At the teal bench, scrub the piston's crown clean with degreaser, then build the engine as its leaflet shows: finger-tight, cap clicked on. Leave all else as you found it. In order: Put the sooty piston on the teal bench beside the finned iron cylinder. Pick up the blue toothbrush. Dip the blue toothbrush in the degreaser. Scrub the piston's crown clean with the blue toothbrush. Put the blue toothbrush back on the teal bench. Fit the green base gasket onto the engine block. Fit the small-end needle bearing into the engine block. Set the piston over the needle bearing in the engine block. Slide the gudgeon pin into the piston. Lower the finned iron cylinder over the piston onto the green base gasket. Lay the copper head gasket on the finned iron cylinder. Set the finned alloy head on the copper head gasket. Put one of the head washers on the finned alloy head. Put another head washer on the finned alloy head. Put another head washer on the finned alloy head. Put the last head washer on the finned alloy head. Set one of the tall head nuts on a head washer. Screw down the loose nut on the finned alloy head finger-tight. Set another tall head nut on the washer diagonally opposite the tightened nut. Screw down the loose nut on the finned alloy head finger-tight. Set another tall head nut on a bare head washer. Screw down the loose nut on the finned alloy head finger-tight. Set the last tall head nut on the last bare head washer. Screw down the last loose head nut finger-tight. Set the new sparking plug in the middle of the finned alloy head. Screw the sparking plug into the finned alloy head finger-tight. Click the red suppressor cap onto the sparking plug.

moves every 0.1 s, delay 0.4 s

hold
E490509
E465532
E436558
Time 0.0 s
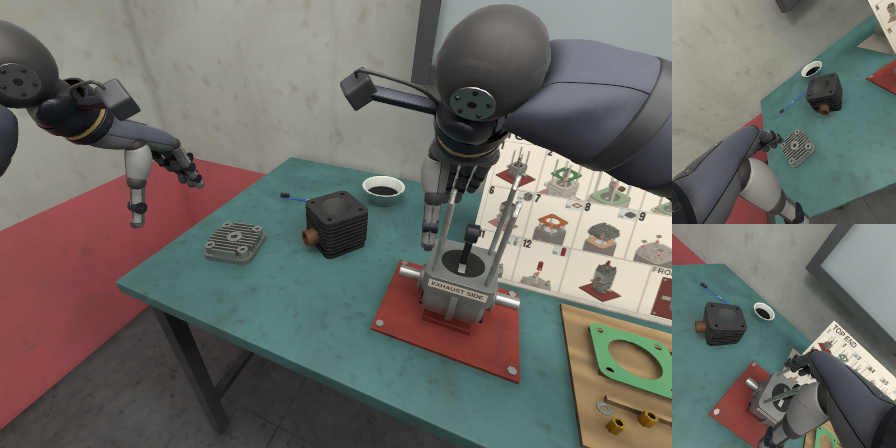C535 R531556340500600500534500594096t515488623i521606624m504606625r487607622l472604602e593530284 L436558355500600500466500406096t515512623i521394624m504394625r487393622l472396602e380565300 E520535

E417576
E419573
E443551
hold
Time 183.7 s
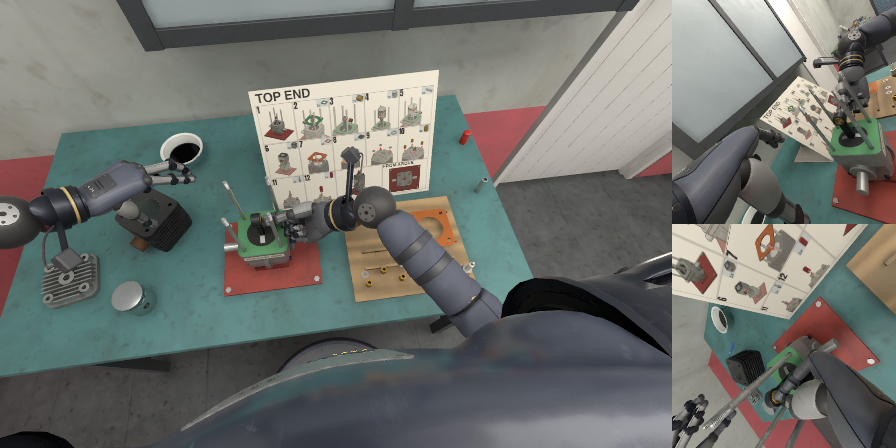C563 R465639327401499488495594534000t508546623i518546624m506544565r490542558l478541553e567627264 L420628332530591530437542435096t515512623i523394624m506394625r490460566l479461560e367577230 E484563

hold
hold
hold
hold
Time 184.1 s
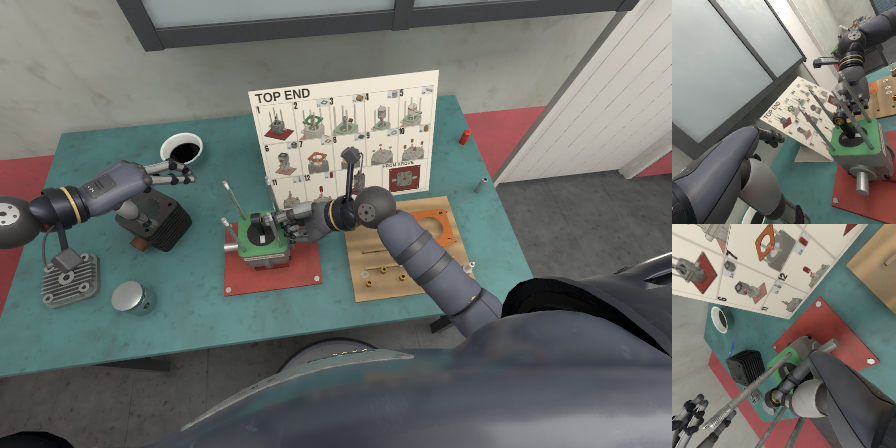C563 R465639327401499488495594534000t507545623i518547624m506543573r490540565l478539559e567627264 L420628332530591530437542435096t515512623i523394624m506394625r490460566l479461560e367577230 E484563

Rr500500501
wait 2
R504500501 L496503496500504501500t500490501i500507501m500505500
R510500501 L491507491500509503500m500512500
R519500502 L485512484499517507500t500491501i500507500
R526499504 L479517477499523509500i501505500m500506500
R529496506504498500500 L475520474498527510500t500495501i500502500m500501500
R527493508509495499500 L474523472498530511500t500499500i500502500m500501500
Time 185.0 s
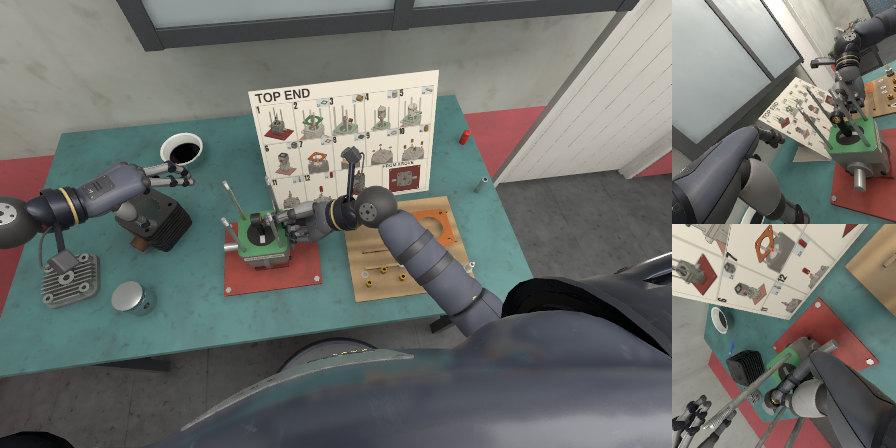C563 R466639328401499488495594534000t507546623i518547624m506543574r490540566l478539559e567627264 L418629331530591529434541438094t515507624i523399625m506397625r490460566l479461560e367577230 E484563

R524489511515491498500 L473523471498531512500
R521484514521487496500 L473523471497530512500
R518480515526484495500 L473523471497530512500t500501500
R517478515529483495500 L474523470497530512500e500497512
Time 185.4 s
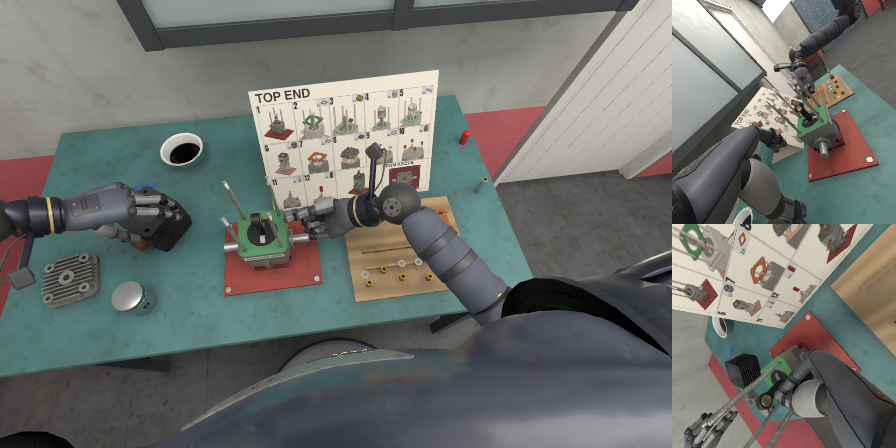C563 R477638329401500486494592538000t507546623i518547624m506543574r490540566l478539559e575625264 L409637321525595518412530464080t515499624i524404625m506405625r490460566l479461560e367579230 E484563

R516477515530483495500 L474523470497530512500
R516476515530482495500 L474522471498529512500
R515476515530482495500 L481521479498522509500
R515476515530483495500 L489519487498513506500
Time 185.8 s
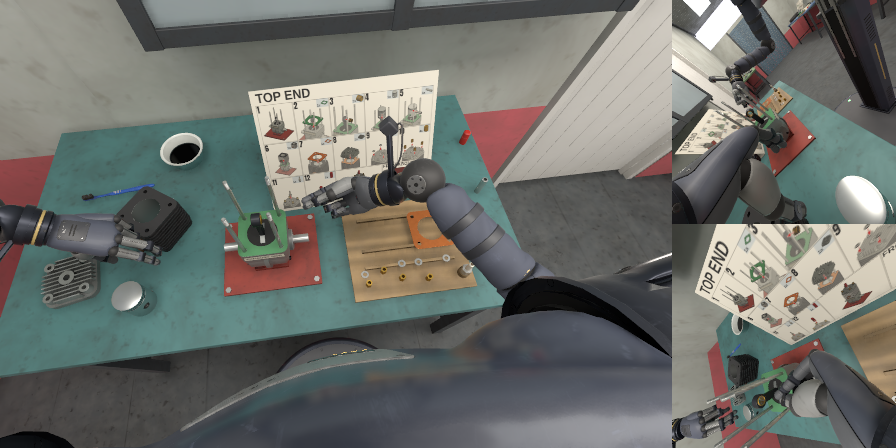C563 R486631335406513468489576564000t507546623i518547624m506543574r490540566l478539559e585620272 L397647307514599506401514506080t515501624i523406625m506406625r490460566l479461560e368580235 E484563

R515476514530483495500 L495512494499506503500
R516477513530482495500
R516477513530482495500
R516476513530482495500
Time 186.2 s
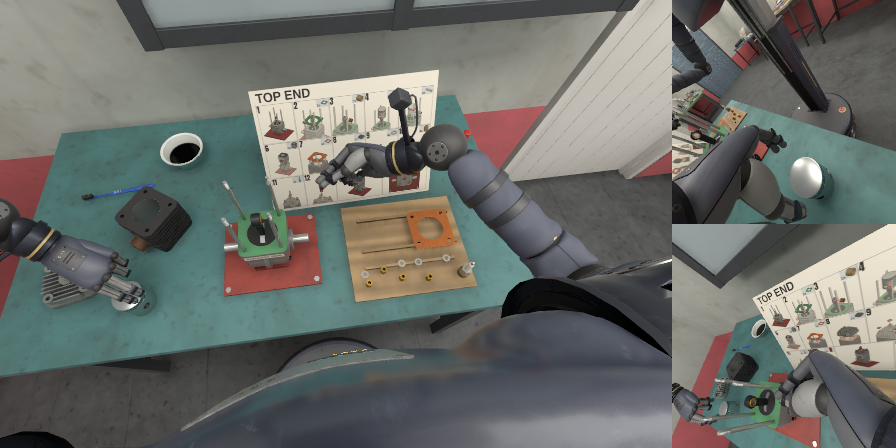C563 R493622341418538457474543587000t507546623i518547624m506543574r490540566l478539559e593613282 L388656297502600501409501541080t515501624i523406625m506406625r490460566l479461560e368579238 E484563

R515476512530482495500
R515477512530483495500
R515478512530483495500
R516478511530482494500
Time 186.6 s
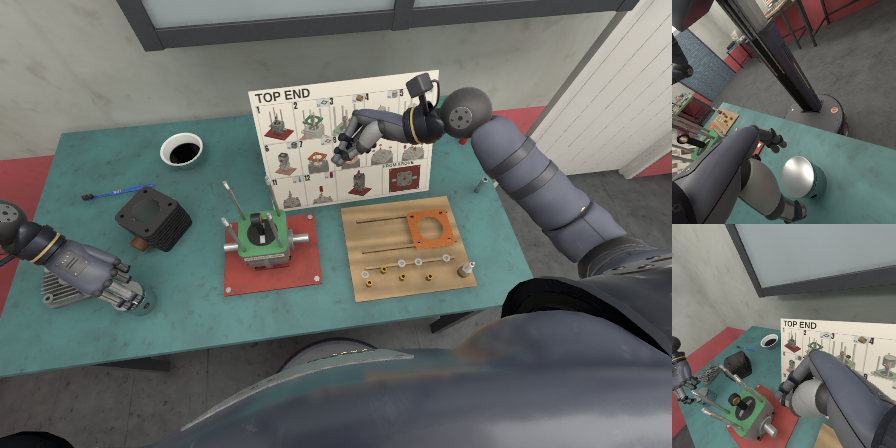C563 R500613347433563460452506588000t507546623i518547624m506543574r490540566l478539559e599606290 L387658296500600500410500544080t515501624i523406625m506406625r490460566l479461560e369580238 E484563

R516478511530482494500
R516479511529483495500
R514481510526484496500
R513484508523486496500
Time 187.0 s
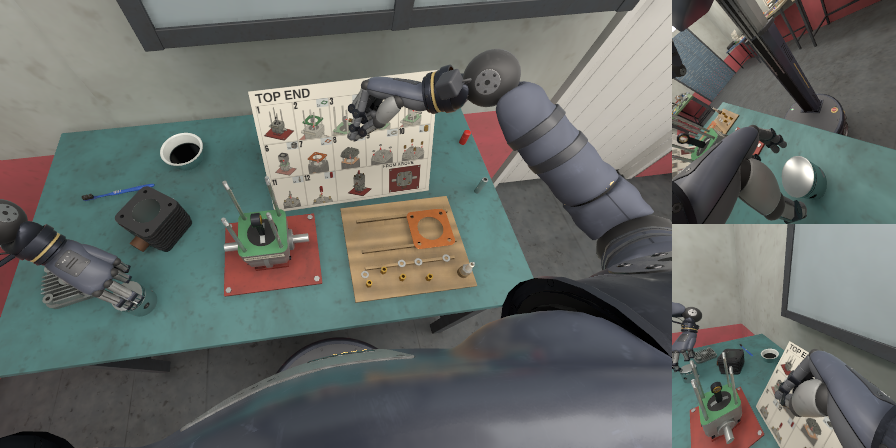C563 R507604352448582477431475568000t507545623i518547624m506543574r490540566l478539559e603599295 L387658296500600500410500544080t515501624i523406625m506406625r490460566l479461560e369580238 E484563

R509489505517490497500
R506493503510494498500
R502497502504497499500
R501499501
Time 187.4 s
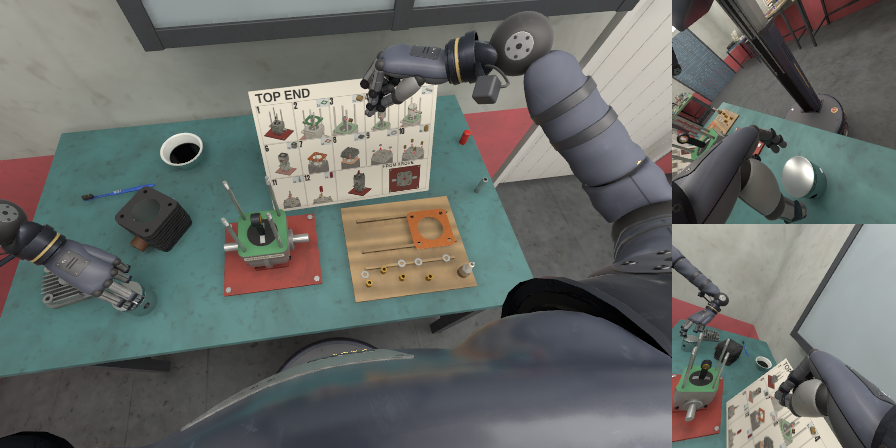C563 R514596358457590501416459535000t507545623i518547624m506543574r490540566l478539559e605594298 L387658296500600500410500544080t515501624i523406625m506406625r490460566l479461560e369580238 E484563

R500500500500500500500
hold
hold
hold
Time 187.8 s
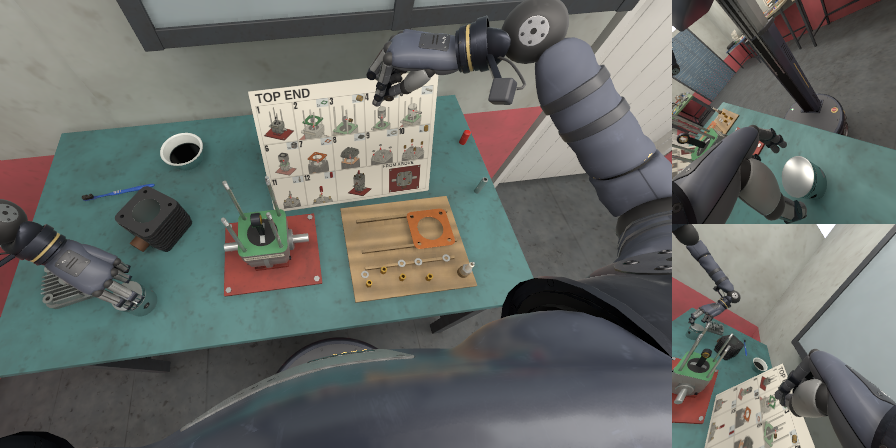C563 R516593360459591510412458522000t507545623i518547624m506543574r490540566l478539559e606592299 L387658296500600500410500544080t515501624i523406625m506406625r490460566l479461560e369580238 E484563

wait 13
L500504500500501500500
L501509499
L501514499
L500517500
L500516500
L500513500
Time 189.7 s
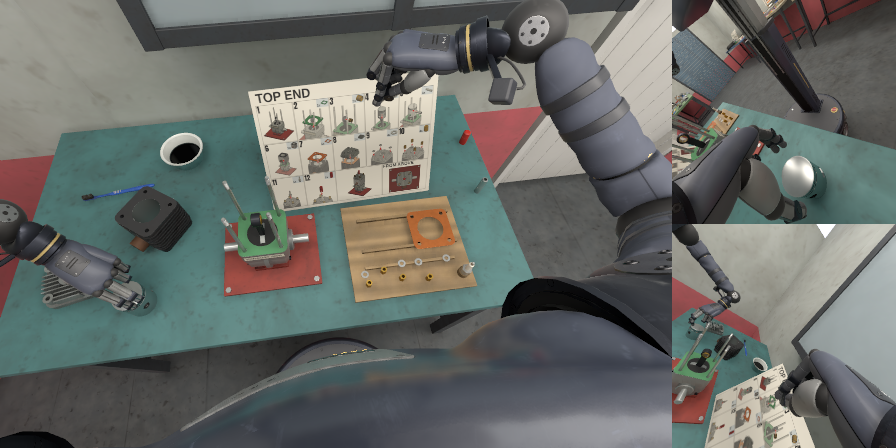C563 R516593359459591510412457522000t507545623i518547624m506543574r490540566l478539559e606592299 L387659296500600500410500544080t515501624i523406625m506406625r490460566l479461560e369580239 E484563

L500509500
L500506500
hold
hold
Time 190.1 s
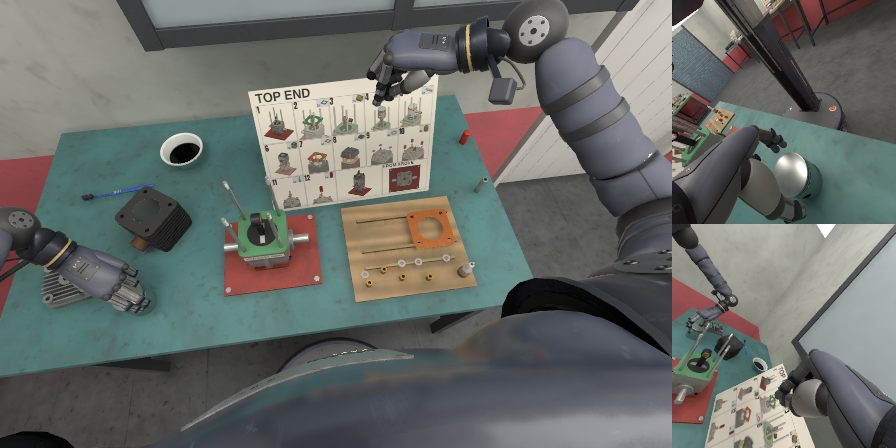C563 R516593359459591510412458522000t507545623i518547624m506543574r490540566l478539559e606592299 L387665296500600500410500544080t515501624i523406625m506406625r490460566l479461560e371584240 E484563

hold
L500500500t500499500i500502500m500501500
Lt500494500i500506500m500505500
hold
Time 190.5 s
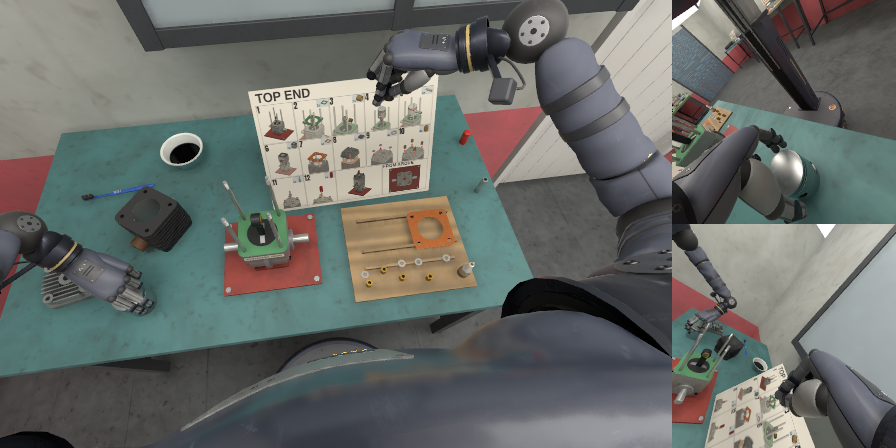C563 R516593359459591510412458522000t507545623i518547624m506543574r490540566l478539559e606592299 L387668296500600500410500544080t515501624i523406625m506406625r490460566l479461560e372585241 E484563

Lt500495500i500506500m500505500
Lt500495500i500506500m500505500
Lt500495500i500506500m501505500
Lt500495500i500505500m501505500
Lt500495500i500505500m500505500
Lt499500500i501500500m500505500
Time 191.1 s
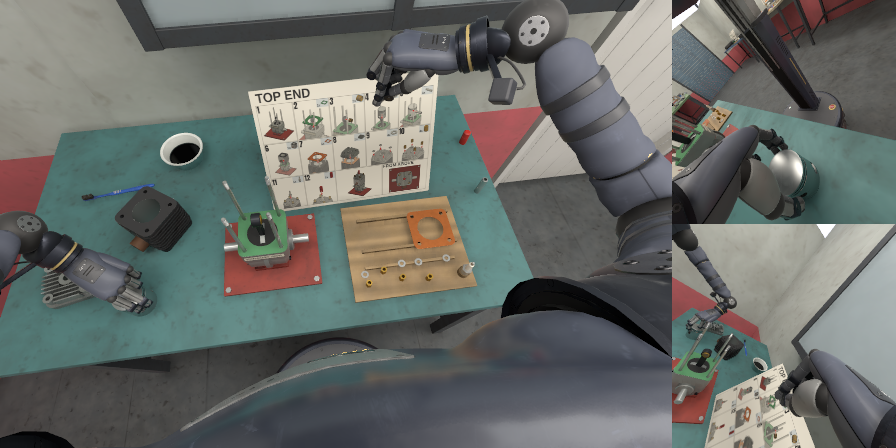C563 R516593359459591510412457522000t507545623i518547624m506543574r490540566l478539559e606592299 L387668296500600500410500544067t515495624i523413625m506412625r490460566l479461560e372585241 E484563

Lt500494500i500503500m500502500
Lt501482499i499508500m500506499r500500497l500500498
Lt502471496i499513499m500511498l501500497
Lt502470494i499514498m499513497r500500497
Lt502470494i499516498m499515497r500500497l501499498
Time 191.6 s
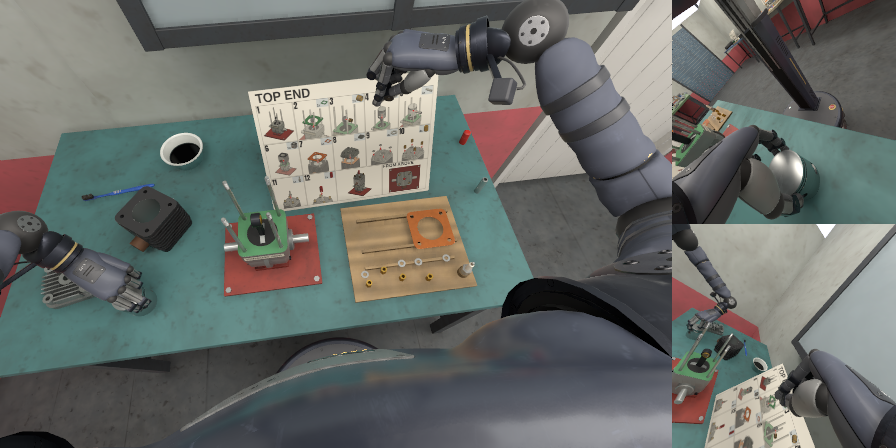C563 R516593359459591510412457522000t507545623i518547624m506543574r490540566l478539559e606592299 L387668296500600500410500544059t515491624i524418625m506418625r490460566l479461560e372585241 E484563

Lr500500497l500500498
Lr500500497l500500498
Lr500500497l500500498
hold
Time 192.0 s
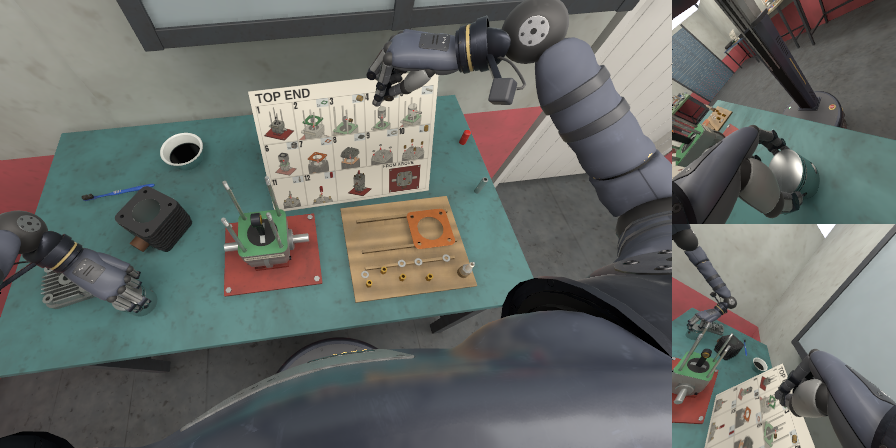C563 R516593359459591510412458522000t507545623i518547624m506543574r490540566l478539559e606592299 L387668296500600500410500544055t515488624i524418625m506418625r490460563l479461557e372585241 E484563

Lr500499497l500499498
hold
hold
Li498516498r499499499l500499498
hold
